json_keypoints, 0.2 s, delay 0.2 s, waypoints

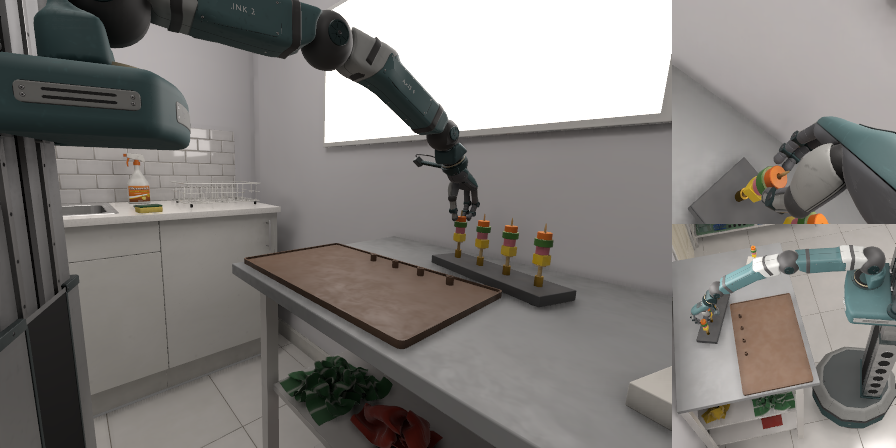R 830 132 146, 0 0 -100, 99 15 0, 31, tips 15 24 124, 24 71 126, 7 71 126. Base. Camera 185 -549 257, 37 92 -16, 93 -37 2
{"arm": {"points": [829.9, 131.8, 265.7, 804.3, 128.2, 145.7, 855.1, 135.7, 145.6], "thumb": [15.1, 24.3, 124.2], "index": [23.6, 70.8, 125.7], "middle": [6.8, 70.7, 125.5]}, "base": [0.0, 0.0, 0.000]}

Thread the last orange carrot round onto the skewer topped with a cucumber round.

{"arm": {"points": [826.7, 130.8, 294.7, 787.0, 125.1, 174.7, 866.0, 136.8, 174.6], "thumb": [15.1, 9.5, 124.2], "index": [23.6, 84.5, 125.7], "middle": [6.8, 84.4, 125.5]}, "base": [0.0, 0.0, 0.001]}
